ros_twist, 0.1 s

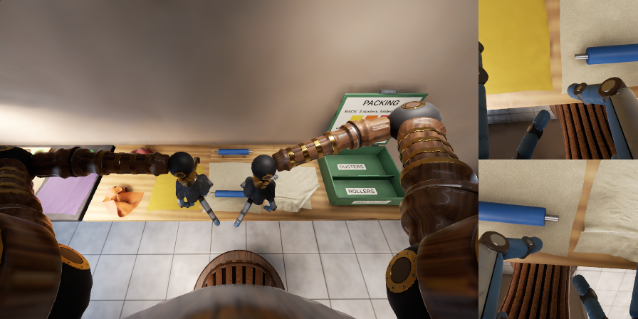R 413 -80 84, -1 0 -100, -65 -76 1, 73, tips 0 -46 179, 146 0 157, 0 48 179, -142 0 161. L 418 182 99, 0 0 -100, 64 -77 1, 45, tips 0 32 179, 140 0 163, 0 -32 179, -145 0 159. Base. Head 0 56. Camera 108 1 872, 56 0 -83, 0 -100 0

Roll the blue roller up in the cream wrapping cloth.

right_twist: {linear: {x: 0.002, y: 0.002, z: -0.039}, angular: {x: 0.00, y: 0.00, z: 0.00}}
right_gripper: {position: 0.056}
right_thumb: {thumb_x: 0.000, thumb_y: 0.076, thumb_z: -0.030}
right_index: {index_x: -0.030, index_y: 0.000, index_z: 0.030}
right_middle: {middle_x: 0.000, middle_y: -0.105, middle_z: -0.040}
right_ring: {ring_x: 0.030, ring_y: 0.000, ring_z: 0.020}
left_twist: {linear: {x: -0.008, y: -0.042, z: -0.057}, angular: {x: 0.00, y: 0.00, z: 0.00}}
left_gripper: {position: 0.045}
left_thumb: {thumb_x: 0.000, thumb_y: 0.000, thumb_z: 0.000}
left_index: {index_x: 0.000, index_y: 0.000, index_z: 0.000}
left_middle: {middle_x: 0.000, middle_y: 0.000, middle_z: 0.000}
left_ring: {ring_x: 0.000, ring_y: 0.000, ring_z: 0.000}
cmd_vel: {linear: {x: 0.000, y: 0.000}, angular: {z: 0.00}}
head: {pan: 0.00, tilt: 0.00}
